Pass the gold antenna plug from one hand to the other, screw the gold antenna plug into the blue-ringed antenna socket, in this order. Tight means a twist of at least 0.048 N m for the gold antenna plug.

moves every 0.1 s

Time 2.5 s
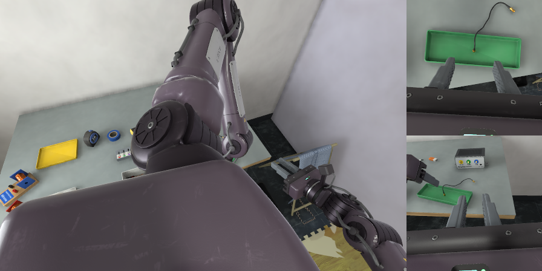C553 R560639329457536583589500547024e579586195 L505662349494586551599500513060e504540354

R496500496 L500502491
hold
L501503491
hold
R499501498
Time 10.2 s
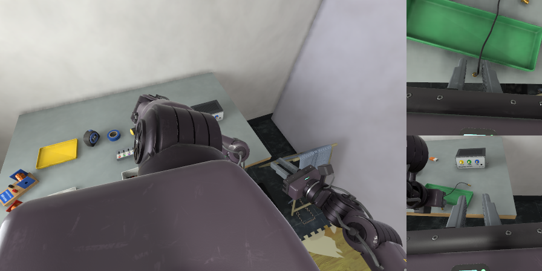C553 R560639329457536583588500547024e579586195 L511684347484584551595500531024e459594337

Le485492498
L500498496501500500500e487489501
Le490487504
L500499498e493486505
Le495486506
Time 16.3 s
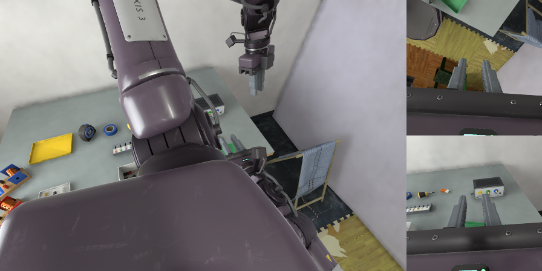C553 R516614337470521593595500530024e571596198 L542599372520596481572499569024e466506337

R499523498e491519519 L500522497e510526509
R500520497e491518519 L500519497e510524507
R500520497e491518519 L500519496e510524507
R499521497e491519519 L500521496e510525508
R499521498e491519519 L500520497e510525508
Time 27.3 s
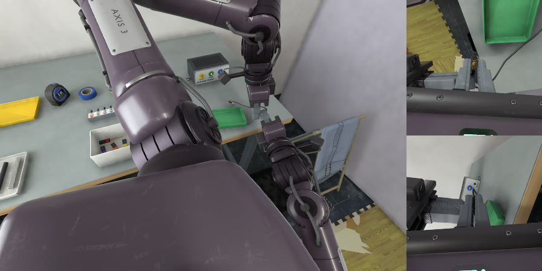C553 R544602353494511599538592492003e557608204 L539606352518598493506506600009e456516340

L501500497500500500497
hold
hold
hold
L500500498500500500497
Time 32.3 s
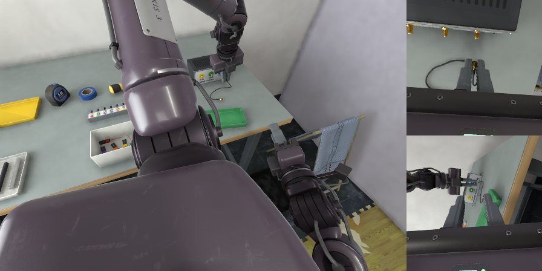C553 R545596330493511599538592492030e561612185 L520614410508596525592483535007e470507339

hold
hold
hold
hold
hold
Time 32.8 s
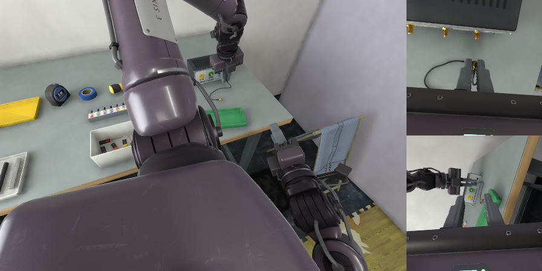C553 R545596330493511599538592492030e561612185 L520614410508596525592483535007e470507339

hold
hold
hold
hold
hold
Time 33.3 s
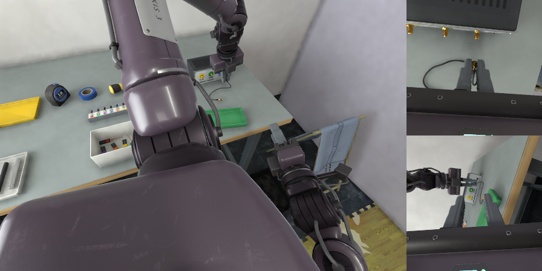C553 R545596330493511599538592492030e561612185 L520614410508596525592483535007e470507339

hold
hold
hold
hold
hold
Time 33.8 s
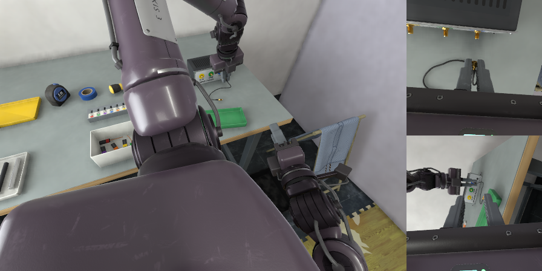C553 R545596330493511599538592492030e561612185 L520614410508596525592483535007e470507339

hold
hold
hold
hold
hold
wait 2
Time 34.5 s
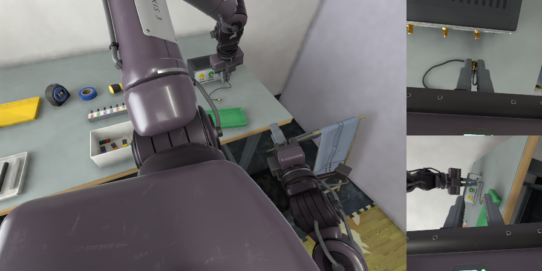C553 R545596330493511599538592492030e561612185 L520614410508596525592483535007e470507339

hold
hold
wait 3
L499499501
L497499505
L496500508
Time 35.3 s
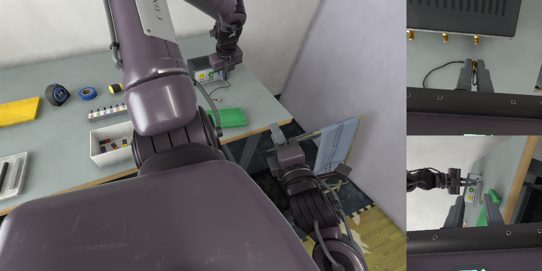C553 R545596330493511599538592492030e561612185 L520614413508596525592483535007e470507340

L496500509
L497499508
L497499506
L498500503
L498500501
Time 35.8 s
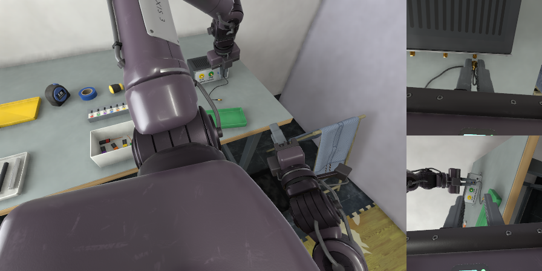C553 R545596330493511599538592492030e561612184 L518614417508596525592483535007e471509341

L499499501
L499499501
L499500500
L499500500
L500499499498500506500
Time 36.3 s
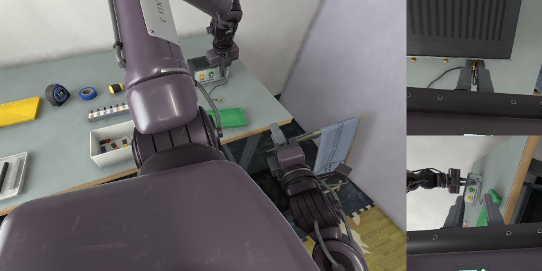C553 R545596330493511599538592492030e562612185 L518614419507597525592484535007e471509342

L500500498496500512500
L500500498495500514500
L500499498495500514500
L499499497495500513500
L499499497495500513500
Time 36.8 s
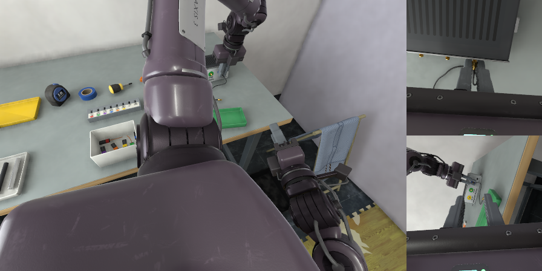C553 R545596330494511599538592492030e561612184 L517614418480597514593513535007e490510345

L499499497495500514500
L499499497495501514500
L499499497495500514500
L499500496496500513500
L500500496498501508500
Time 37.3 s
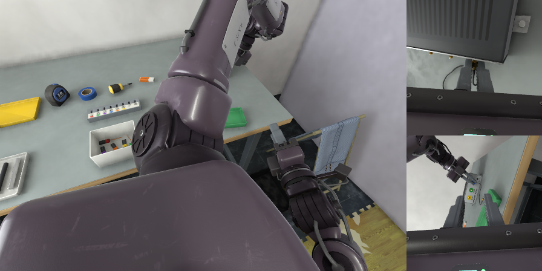C553 R545596330494511599538592492030e561612184 L516614418456589505586540533007e514517344

hold
hold
L500500497500500499500
R500501498
hold
R500501498 L500500496
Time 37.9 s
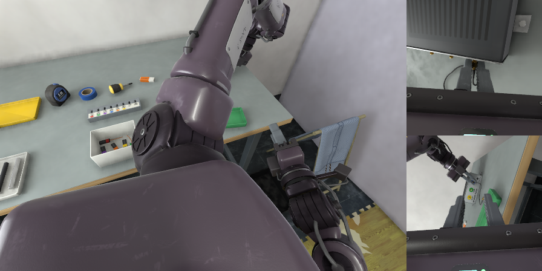C553 R545596330494511599538592492030e561612184 L516614418455589505585541532007e516518344

L500500495
L501500493
hold
hold
hold
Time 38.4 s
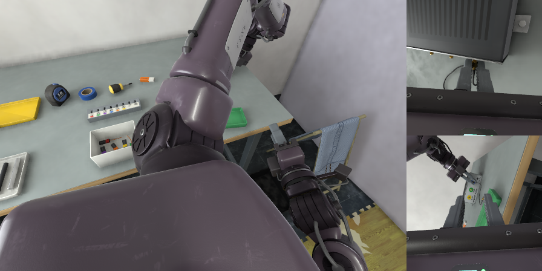C553 R545596330493511599538592492030e561612184 L517614418455589506585541532007e516518343

L501500494499500500506
L500500495
hold
L501500495500499499500
hold
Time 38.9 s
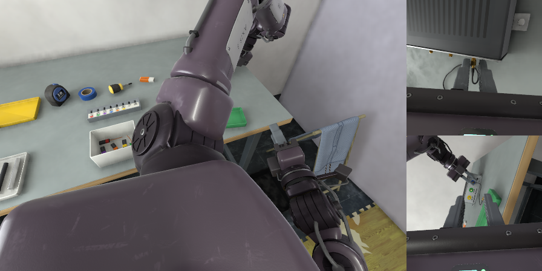C553 R545596330494511599538592492030e561612184 L517614418455589505585541532013e516518344

L498500496501500498500
L497501497504500493500
L498501498507500487500
R499500498 L499501498508501484500
L500500498508501484500
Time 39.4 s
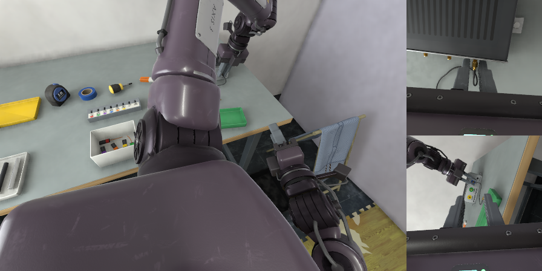C553 R545596330493511599538592492030e561612184 L517614418474595515592520535013e500512345

L499499497508500484500e457504505
L497500496508500485500
L497506496505501491500
L497513497
L498517497
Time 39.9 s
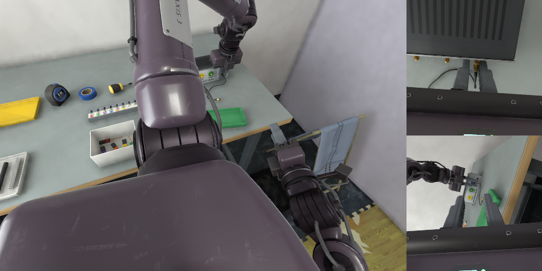C553 R545596330493511599538592492030e561612185 L516617419491597525594499535014e481510344

L499516498
L503510499500500500500
L507503500
L506493499
L503486498
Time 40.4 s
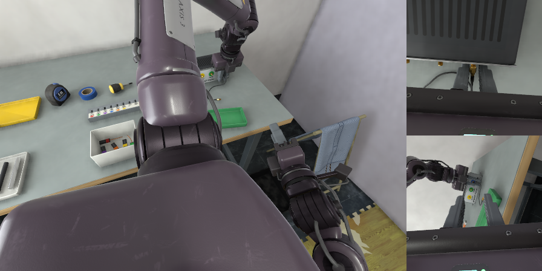C553 R545596330494511599538592492030e562612184 L518619419491597524594500535014e482512346

L503482497500500500500
L502483496
R500501498 L498489495
L493496494
L493505495
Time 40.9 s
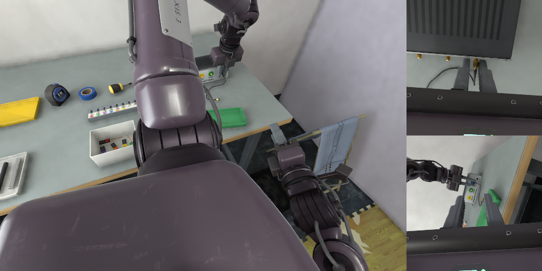C553 R545596330494511599538592492030e561612184 L516614418491597525594500535014e480509344

L497513498
L497517498
L499516498
R500500498 L503510498
L507503499
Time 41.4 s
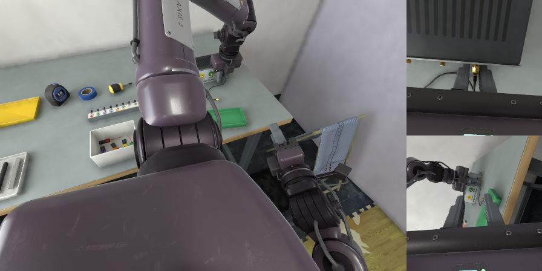C553 R545596330493511599538592492030e561612184 L517620419491597524593500535013e481513346

L507493500
L503487498
L503482497
R499501498 L502482496
L498488495
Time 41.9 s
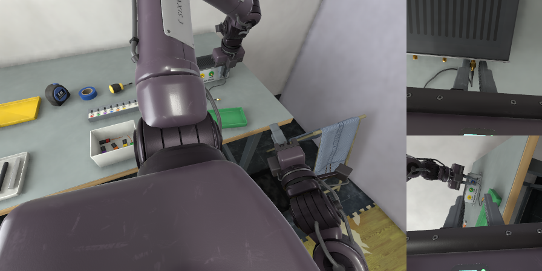C553 R545596330494511599538592492030e562612184 L518614419490597524593500536013e482511345

L494496494
R500500498 L494505495
L497513498
R500501499 L498517498
L499516497
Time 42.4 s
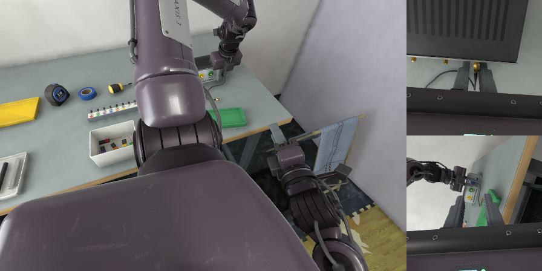C553 R545596330493511599538592492030e561612184 L516619419491597524594500535014e480512345

L503510498
L507503500
L507493500
L503486498
R500500498 L503482497
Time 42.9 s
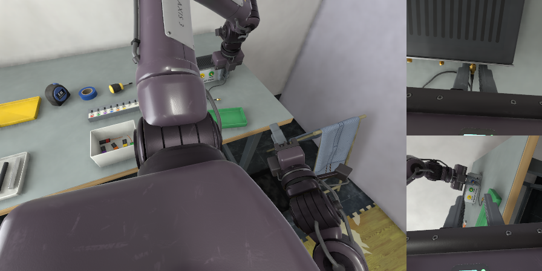C553 R545596330494511599538592492030e562612184 L518617419490597524593500536014e482513346

L503482496
L498488494
L494496494
L493505496
L497513498
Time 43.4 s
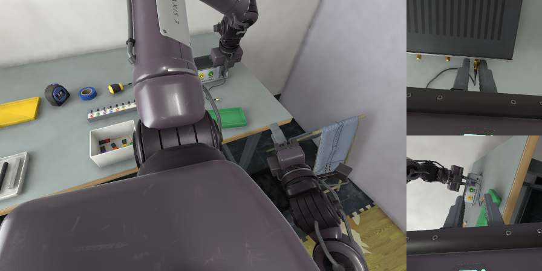C553 R545596330493511599538592492030e561612185 L516615419491597525594499535014e479510344

L498517497
R500501499 L499517497
L503510499
L508502500
L507493499
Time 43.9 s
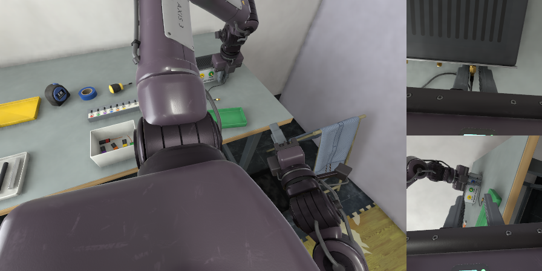C553 R545596330493511599538592492030e562612184 L518620419490597524593501536014e482514347

L503486497
L503481497
R499501498 L503483496
R499501498 L500490496
L498496495
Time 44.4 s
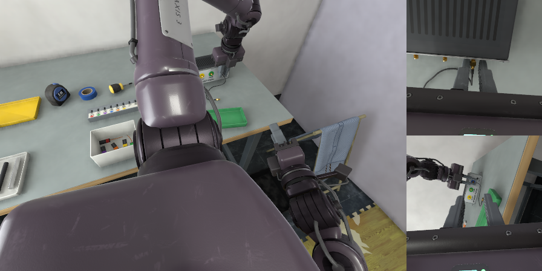C553 R545596330494511599538592492030e561612184 L518614419491597524593500535013e481511345

hold
hold
R500500498
L500500498
hold
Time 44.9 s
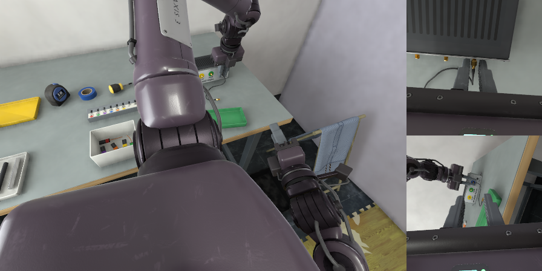C553 R545596330493511599538592492030e562612184 L517614419491597524594500535013e480511345

L500500497
hold
L497499496
L495499495
R499501498 L496505496e508512509
L497512497
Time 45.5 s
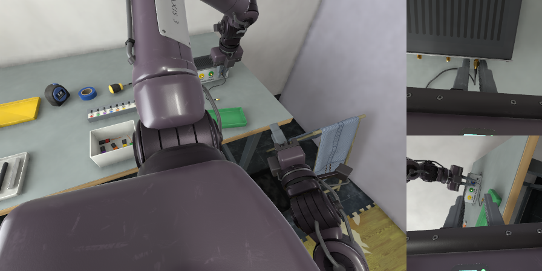C553 R545596330493511599538592492030e561612184 L516614418491597525594499535014e479510344

L497517497
R500501499 L498516497
L502511499
L507503500
L507494499
